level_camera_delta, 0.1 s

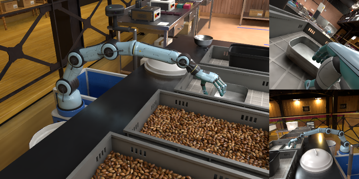R 454 727 1305, 29 95 -11, 88 -32 -36, 70, tips 18 12 148, 25 99 149, 5 100 149, -15 100 145, -33 103 130. Camera 1657, 0 47 88, 100 1 0

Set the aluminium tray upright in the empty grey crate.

R501493500500500500501t500500500i500500500m500500500r500500500l500500500
